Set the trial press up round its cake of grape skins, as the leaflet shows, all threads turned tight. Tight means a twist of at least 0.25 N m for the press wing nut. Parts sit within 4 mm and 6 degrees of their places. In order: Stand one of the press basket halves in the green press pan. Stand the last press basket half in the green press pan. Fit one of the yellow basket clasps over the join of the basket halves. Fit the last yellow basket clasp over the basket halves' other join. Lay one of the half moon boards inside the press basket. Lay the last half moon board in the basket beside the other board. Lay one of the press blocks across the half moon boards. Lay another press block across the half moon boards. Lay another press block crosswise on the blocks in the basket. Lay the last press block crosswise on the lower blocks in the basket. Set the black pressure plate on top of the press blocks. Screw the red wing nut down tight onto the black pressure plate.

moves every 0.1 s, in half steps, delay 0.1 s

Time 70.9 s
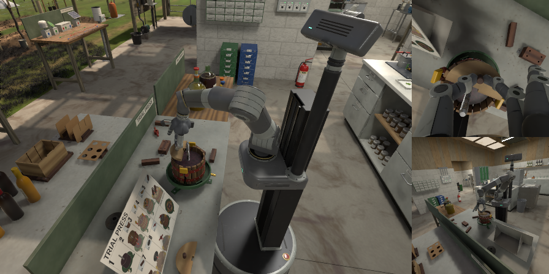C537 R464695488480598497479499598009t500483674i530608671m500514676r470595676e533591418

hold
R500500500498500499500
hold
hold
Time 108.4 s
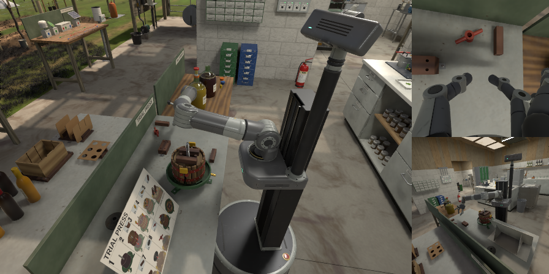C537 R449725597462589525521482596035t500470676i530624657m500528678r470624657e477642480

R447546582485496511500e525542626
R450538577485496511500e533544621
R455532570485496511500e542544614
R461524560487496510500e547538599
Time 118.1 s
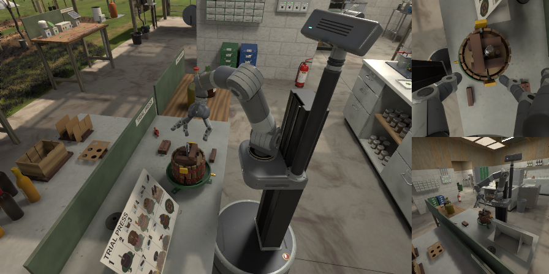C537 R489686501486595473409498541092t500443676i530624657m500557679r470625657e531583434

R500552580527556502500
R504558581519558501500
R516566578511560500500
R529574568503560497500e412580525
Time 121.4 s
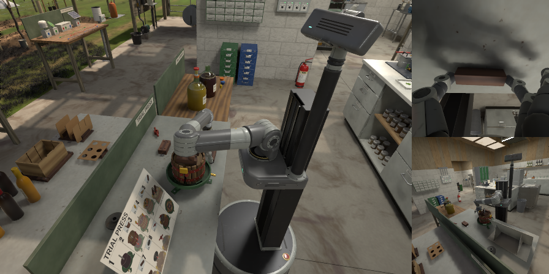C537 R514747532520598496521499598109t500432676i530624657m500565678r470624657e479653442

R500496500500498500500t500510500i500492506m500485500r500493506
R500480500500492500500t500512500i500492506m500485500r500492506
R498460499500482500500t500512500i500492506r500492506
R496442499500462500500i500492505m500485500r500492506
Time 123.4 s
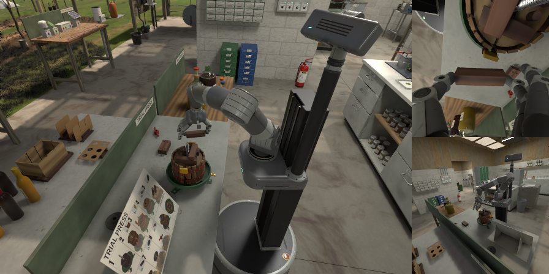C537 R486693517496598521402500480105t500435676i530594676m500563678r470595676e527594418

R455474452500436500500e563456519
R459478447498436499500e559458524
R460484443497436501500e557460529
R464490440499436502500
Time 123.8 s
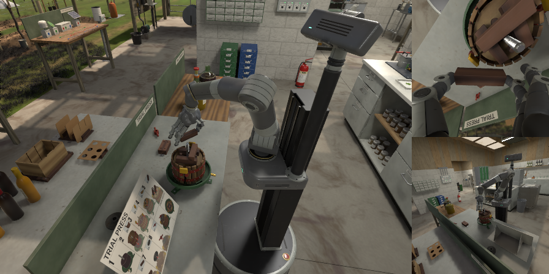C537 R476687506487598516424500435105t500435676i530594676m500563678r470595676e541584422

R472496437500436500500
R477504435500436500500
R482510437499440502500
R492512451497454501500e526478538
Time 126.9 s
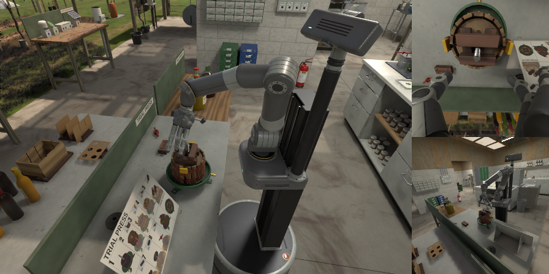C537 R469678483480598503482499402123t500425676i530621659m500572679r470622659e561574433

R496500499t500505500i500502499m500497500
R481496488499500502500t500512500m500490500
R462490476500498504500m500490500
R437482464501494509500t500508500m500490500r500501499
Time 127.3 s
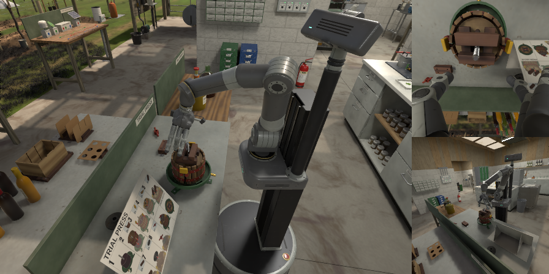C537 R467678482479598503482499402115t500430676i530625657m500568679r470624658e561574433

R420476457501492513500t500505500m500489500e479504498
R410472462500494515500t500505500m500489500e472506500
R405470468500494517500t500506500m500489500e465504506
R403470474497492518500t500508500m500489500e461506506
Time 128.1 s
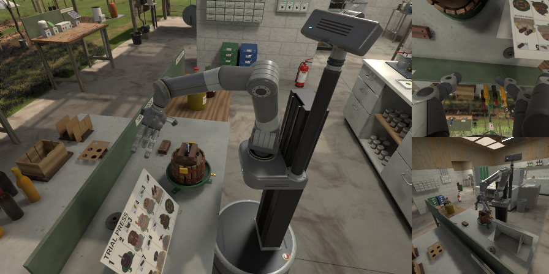C537 R429667468460592499492496400071t500447676i530624657m500541679r470623658e545577433

R404510455498492514500t500512500e441532485
R411522447497492512500t500507500m500498500e443536481
R418532441496492509500t500503499i500499500m500494498r500500499e444540479
R424540437497492507500t500504499i500500499m500500499r500501498
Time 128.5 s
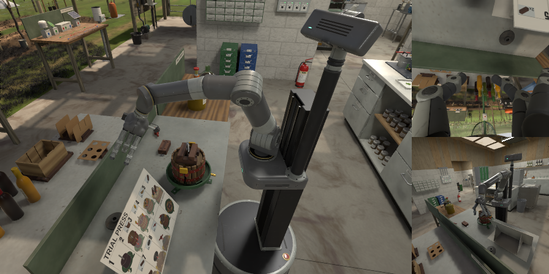C537 R408669458452588496498494400054t500458676i530624657m500535679r470623658e532585429

R430546433500492506500t500503499i500501499m500497499r500502498
R437552432499492504500t500506499i500501499m500493499r500501499
R444558430497492501500t500508498i500497502m500487497r500497502
R450564432499492497500t500501501i500505496m500504501r500503497e451560476
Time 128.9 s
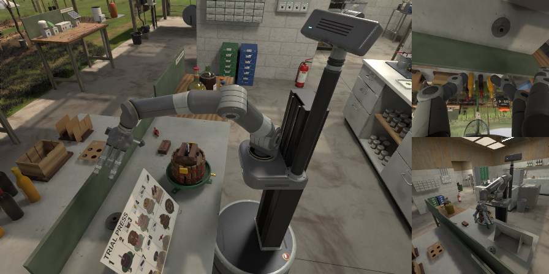C537 R392679443450587492504493400046t500462675i530620661m500531677r470620661e520595424

R456570433500492494500i500507494r500507493e452568474
R464578434502492490500i500510491r500511490e450572480
R473582439503492486500i500505496e450576484
R484590444506492481500r500508493
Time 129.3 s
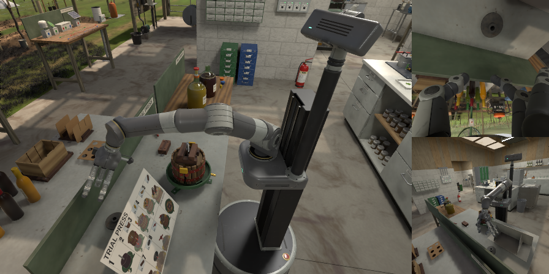C537 R383694428456589490509493401048t500463676i530623659m500534678r470619662e508610419

R493594452505494476500r500505496
R505596461507494473500r500504496
R518598473507492471500r500501499
R529596481509492467500e456590519
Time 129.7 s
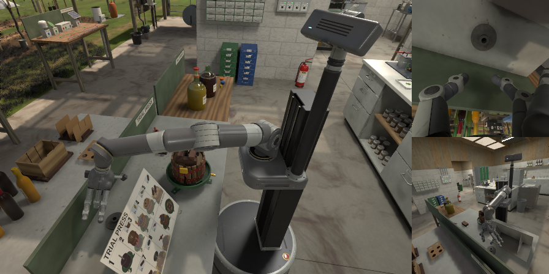C537 R382715417473596493513497401049t500462676i530625657m500535678r470624657e497629419

R533588492509494467500e457590526
R530568499506494474500e467570523
R525544503503496482500
R514520503
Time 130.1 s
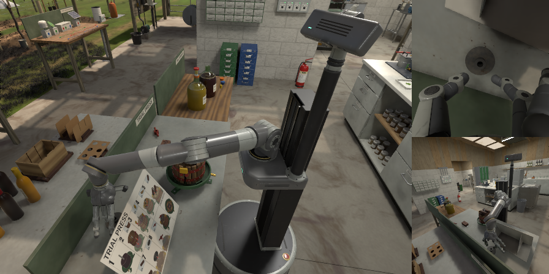C537 R389734415496600499518500402049t500462676i530625657m500535678r470625657e489647423

R504506501500500496500
hold
R499500502500500500500
hold
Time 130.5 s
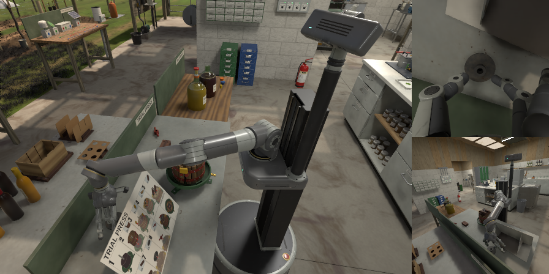C537 R391737415501600500519500402049t500462676i530625657m500535678r470625657e487650425

R501498498
R500502500
R500514500
R501526498
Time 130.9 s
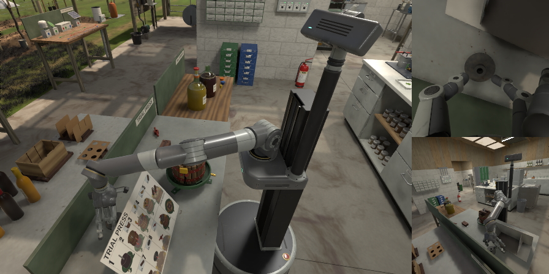C537 R391737415500600500519500402049t500462676i530625657m500535678r470625657e487650425

R501536498
R500540500
R500536500
R498526499499500502500
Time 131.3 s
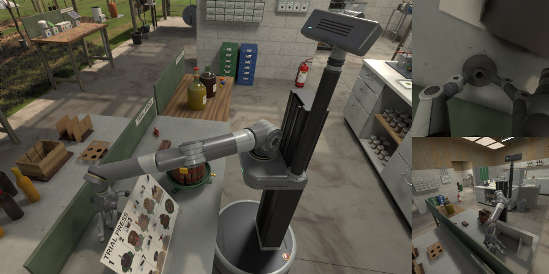C537 R391744415501600500519500402049t500462676i530625657m500535678r470625657e486654425

R500512500
R502504501
R500502500
hold
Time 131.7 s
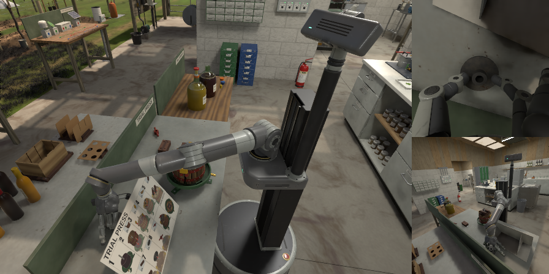C537 R391747415500600500519500402049t500463676i530625657m500535678r470625657e486655425

Rt500505500m500496500
Rt500513500m500488500
Rt500503499i500499500m500496499r500499501
Rt500512497i500496504m500483495r500496503
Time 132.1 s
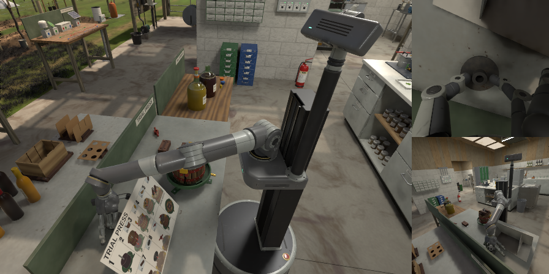C537 R390747415500600500519500402036t500469676i530625657m500528678r470625657e486655425

Rt500521493i500493506m500470488r500494506
Rt500527490i500493506m500463483r500493506
R500496500i500490508r500492506
R500476500i500494505m500467485r500492506
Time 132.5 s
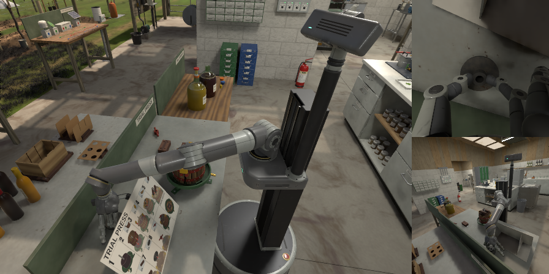C537 R391748415500600500519500402025t500473675i530615665m500521676r470618663e486655425

R501450503t500523491i500496503m500468486r500492506
R502420512t500522492i500497502m500469486r500492505
R502398522t500521492m500471487r500492505
R502392533t500519493m500472488r500493504e509442504
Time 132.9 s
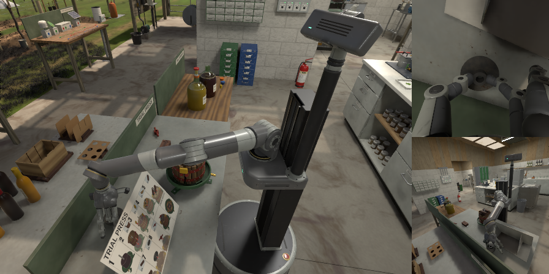C537 R391736416500600499519500402025t500474675i530609670m500522676r470607670e487649425

R505396541i500499501m500473489r500493504
R507400546t500518494r500494503
R508398551t500517494m500474489
R511400554r500497501
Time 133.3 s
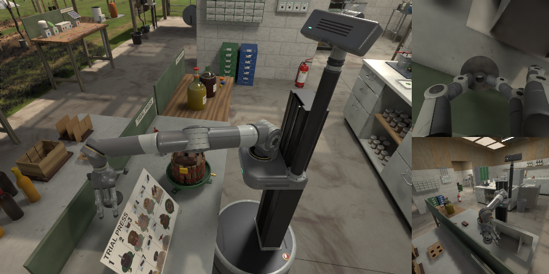C537 R392714425499600499519499402025t500474675i530607671m500522677r470600674e490635426

R515404554i500501499m500475490r500496501e514450514
R522406552t500516494r500496501
R529406551m500476490
R540408551503502499500t500516495
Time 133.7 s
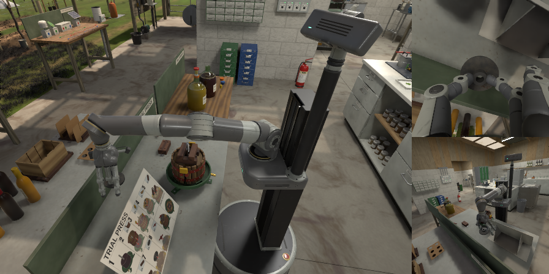C537 R395693437499600499519499402026t500473675i530604673m500522677r470595676e494622429

R552416549503508499500
R570432539501526498500e557436482
R589450531501544498500e571440468
R599470527501550498500t500515495m500477491e580444463
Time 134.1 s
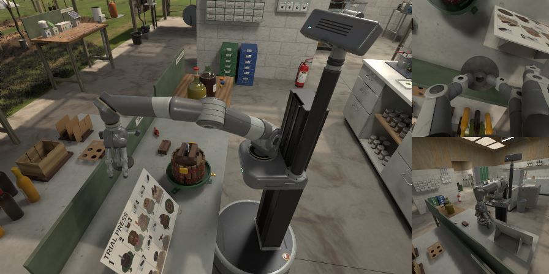C537 R408677446499600499505499400026t500473675i530603674m500522677r470594676e504607429

R604484527501552498500m500478491e580452461
R602494530501552498500t500514495e577460464
R603500533501548498500e573468469
R601502538501530498500
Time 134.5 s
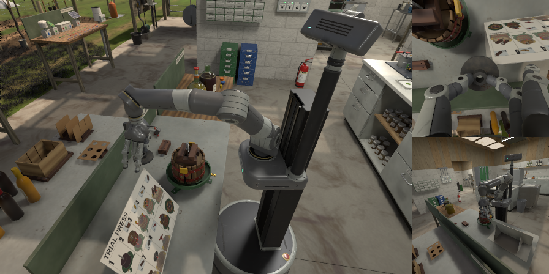C537 R431675453499600499467499406026t500473675i530603674m500522677r470594676e522596421

R601504545
R598502552e563462508
R593500557
R588498559503502497500
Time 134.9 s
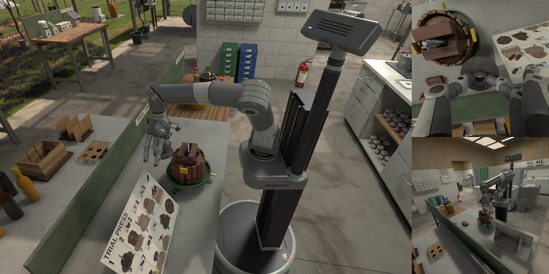C537 R452676463499600499459498409026t500473675i530603674m500522677r470594676e538587420

R586496565e550470520
R583494568501500498500e544474520
R577494566
R559494552
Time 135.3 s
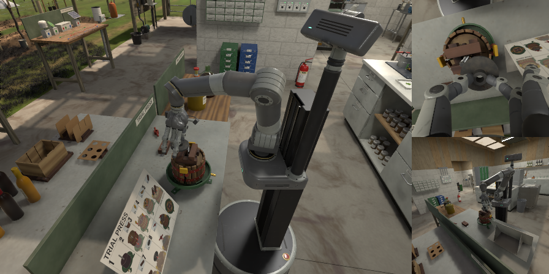C537 R471676477499600499459499409026t500473675i530603674m500522677r470594676e550580425

R539494537
R519496518
hold
hold
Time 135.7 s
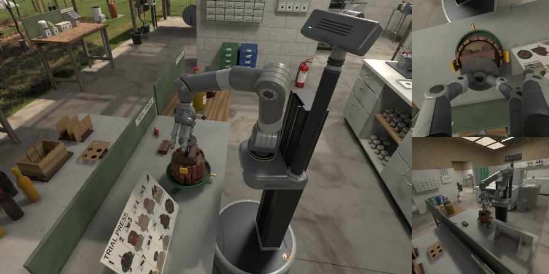C537 R478676484499600499459499409026t500473675i530603674m500522677r470594676e554577428

hold
R499514504499500497500
R499532504
R497542503498500499500
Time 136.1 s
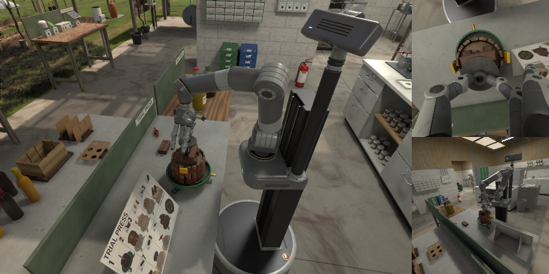C537 R478678484501600499459499409026t500473675i530603674m500522677r470594676e553577429

R500542500e478506500
R502540501e480508496
R500534500e484506498
R500518500
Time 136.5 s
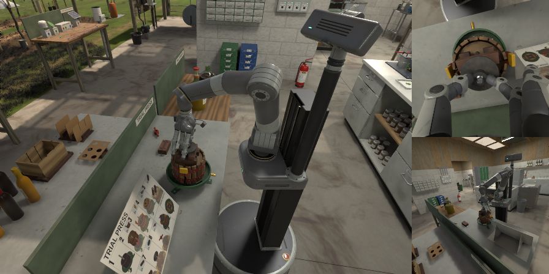C537 R477688484501600498459499409026t500473675i530603674m500522677r470594676e548578429

hold
hold
hold
Rt500510497i500504498m500484494
Rt500504499i500501499m500494498
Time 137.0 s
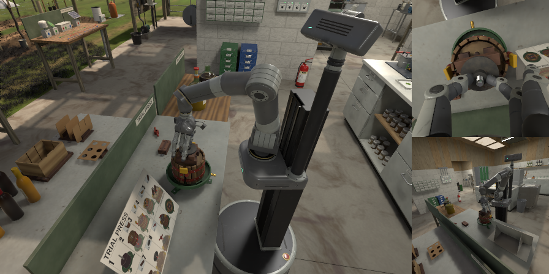C537 R477690484501600498459499409026t500473675i530603674m500522677r470594676e547579429

Rt500499500i500499500m500501500
R500494500t500498500i500499501m500502500
R500478500t500497500i500496502m500503500
R499462502499502502500t500496500m500503500
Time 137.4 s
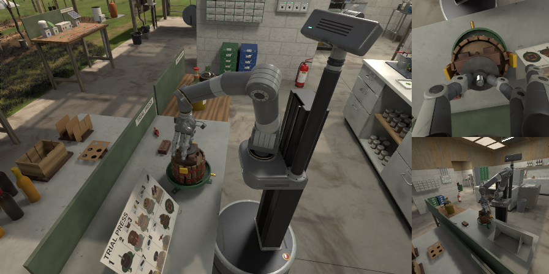C537 R477689484501600498459499409030t500471676i530603673m500525677r470594676e547578429

R494464509500508504500t500493500i500511493m500509501r500514493
R484478519501518507500t500494500i500516490r500517491
R469498533503534514500t500495500i500518487m500506501r500520488e473518481
R460516546503546520500i500512491m500503500r500514490e459526473
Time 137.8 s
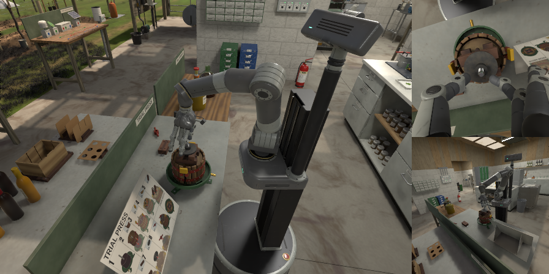C537 R476682486497600499452498412043t500466676i530610669m500532678r470605671e549578429

R456526556503554525500i500509492r500511492
R453530559502556527500i500505496r500508494
R455532559500556528500i500504496r500506496
R455534559498556527500e443532492
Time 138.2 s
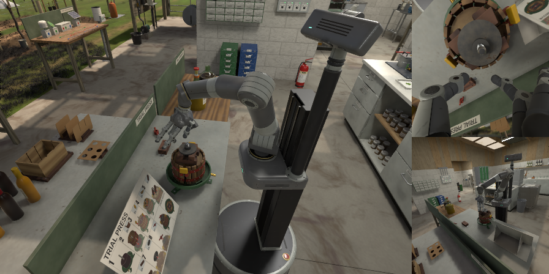C537 R465687497481598504424488436048t500463676i530622659m500534678r470622659e539584425

R454534561496556526500e437536496
R454534561491556527500e434538504
R455536564490556526500r500502498
R454538566488556523500
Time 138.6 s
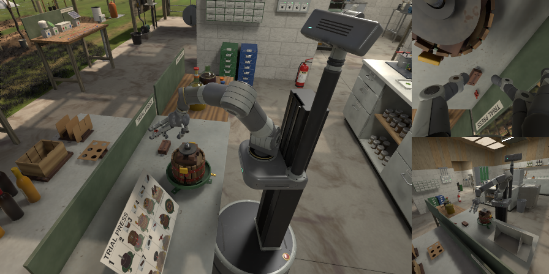C537 R455694511466593511408470475048t500463676i530624657m500535678r470623659e525592424

R452538567485558520500
R453538568484558519500
R455540568482556519500e425560530
R455540568480556518500e428562534
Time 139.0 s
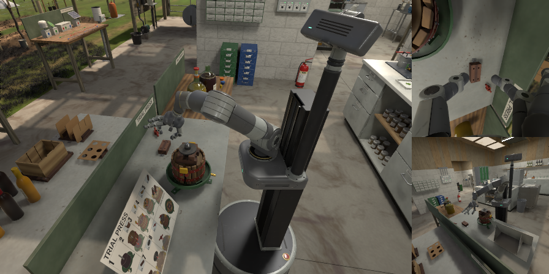C537 R444702525459590518412456519048t500463676i530624657m500535678r470623659e508602429

R455540570479556515500e432562540
R456540571479556515500e439562544
R460540572479556515500e446560549
R460540572477558514500e449562553
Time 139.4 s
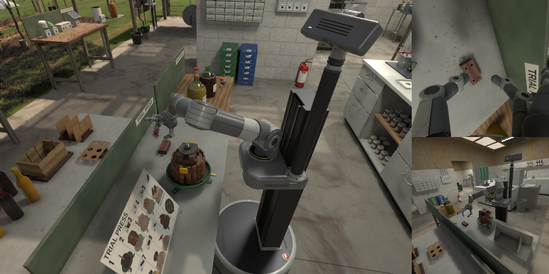C537 R434711540458588521434454560048t500463676i530624657m500535678r470623659e493616438

R462540573476558512500e453564559
R464540574475556507500e458562567
R466538575476556506500e463562569
R469538576476556506500e468564573
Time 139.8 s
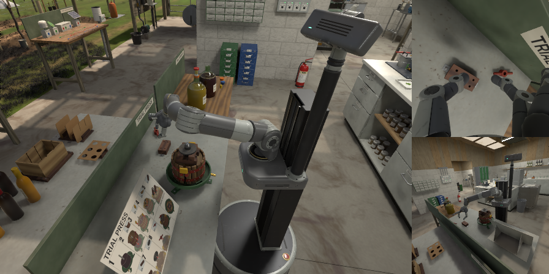C537 R426720556461589522470465589048t500463676i530624657m500535678r470623659e483630451

R473538578477556504500e473564582
R475536578476556501500e481562591
R477534579477556499500e488562599
R481534579477556497500e497564604
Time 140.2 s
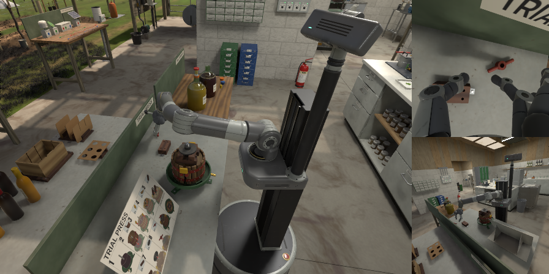C537 R419728573470593520512483598048t500463676i530624657m500535678r470623659e477644470

R485532576479554498500
R488530573482550497500
R492522557486540498500
R493514538489528500500
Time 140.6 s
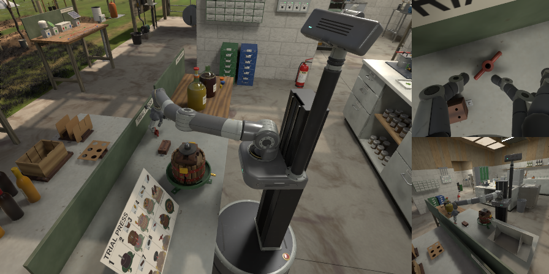C537 R416735590481597515551497586048t500463676i530624657m500535678r470623659e478657495

R494506519496516500500
hold
hold
hold
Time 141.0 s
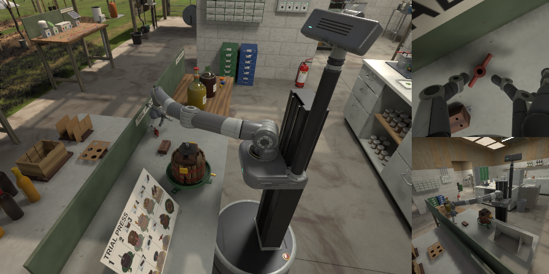C537 R415737595484598512562501578048t500463676i530624657m500535678r470623659e481660505

R500514500
R497530501
R495540502
R494538504502500501500
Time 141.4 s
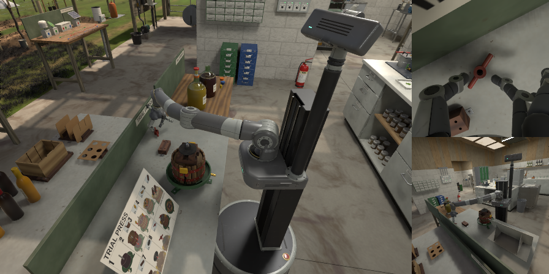C537 R415741595484598512562500578048t500463676i530624657m500535678r470623659e481662505

R494534504
R495528502
R499516502
R500504500
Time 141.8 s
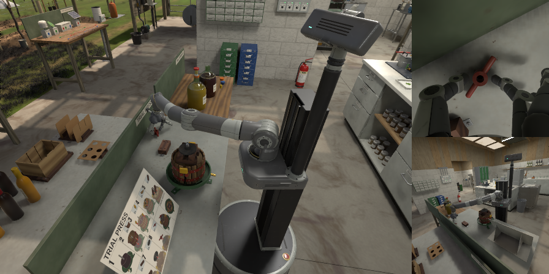C537 R413748596483598513562500578048t500463676i530624657m500535678r470623659e482666508

hold
hold
Rt500504500m500496500r500502498
Rt500512500m500488500
Rt500508500m500492500
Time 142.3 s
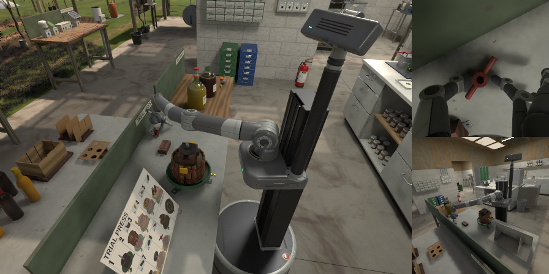C537 R413749596483598513562500578047t500464676i530624657m500534678r470623659e482666508

Rt500507498i500498502m500490497r500501499
Rt500503500i500501500m500498500r500503497
Rt500506499i500499501m500492498r500502498
Rt500515496i500493506m500479493r500499501
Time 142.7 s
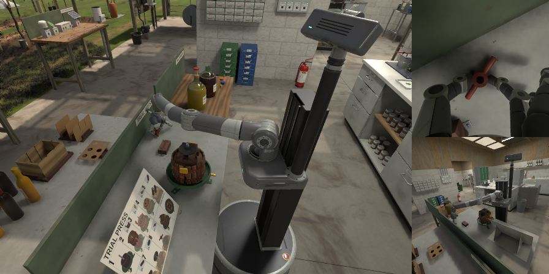C537 R413749596483598513562500578030t500472675i530624657m500525677r470621660e482666508

Rt500523491m500466485r500495504
R500496500t500520492i500492506m500469486r500493506
R503480497t500519493i500492506m500472488r500492506
R506460490t500517494i500492506m500474490r500492506e488480476
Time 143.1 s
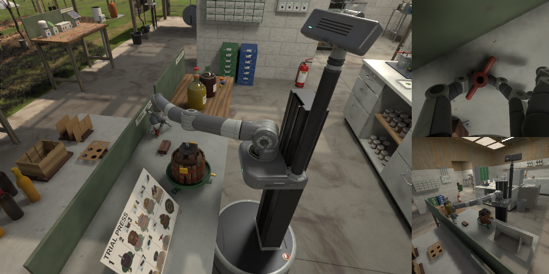C537 R413749596483598513562500578025t500474675i530617663m500523677r470617664e482666508

R515444467t500516495i500492505m500476491r500493505e479466440
R529436445t500515495i500492505m500477491e472450413
R537430431t500514496i500492505m500478492r500498501e476440398
R542434422t500513496i500492505m500480493e483442396
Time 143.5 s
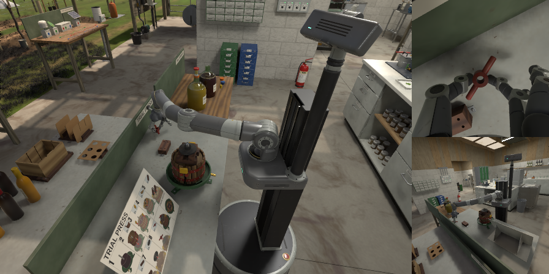C537 R417738590482598513562500578026t500474675i530607670m500523677r470608670e478659495

R542434422t500512496i500493504r500499500e493442400
R545438421i500496502m500481493r500497502
R547438422t500511497m500482494r500495503
R547438420i500498500m500483494
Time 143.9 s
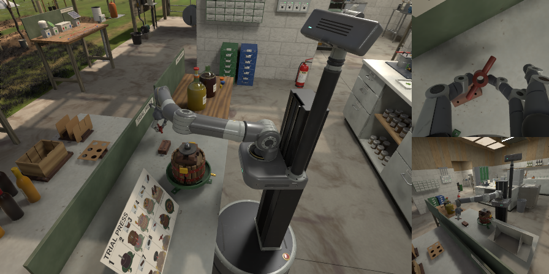C537 R426724573482597514562500578026t500474675i530599675m500523678r470606671e476646472

R547440420r500498501e519452415
R547440420499498497500t500510496i500497501r500499500
R547442420499490497500t500510497m500484495r500499500
R549444421499480497500r500498501
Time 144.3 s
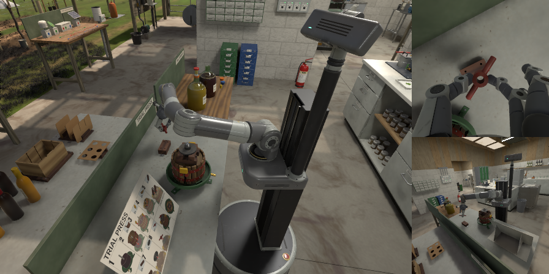C537 R437711555482597514562500579026t500474676i530596675m500523678r470602673e481634453

R549444421499466497500r500496502
R550444419499454497500t500509497
R552444420499450497500m500485495e567416456
R552446420499450497500
